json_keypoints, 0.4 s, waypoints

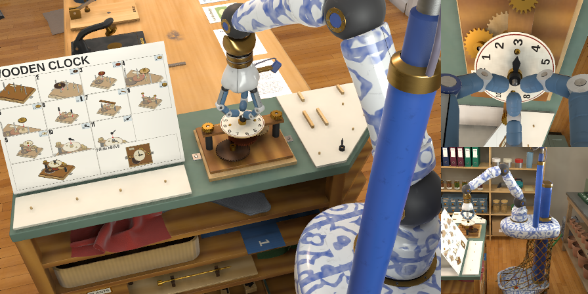R 498 171 1020, 0 -1 -100, -88 48 -1, 14, tips 0 -16 132, 13 8 133, -12 6 133. Base. Camera -460 483 1788, 73 -19 -65, -29 -95 -5
{"arm": {"points": [497.9, 172.1, 1140.4, 513.0, 162.6, 1020.5, 483.2, 178.8, 1020.3], "thumb": [0.0, -15.6, 132.2], "index": [13.1, 8.4, 132.8], "middle": [-12.3, 6.3, 132.8]}, "base": [0.0, 0.0, 0.000]}

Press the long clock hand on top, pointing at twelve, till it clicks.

{"arm": {"points": [484.1, 141.4, 1153.2, 495.9, 118.1, 1033.4, 471.6, 162.2, 1033.0], "thumb": [0.0, -23.2, 132.2], "index": [20.2, 12.0, 132.3], "middle": [-20.5, 11.9, 132.3]}}
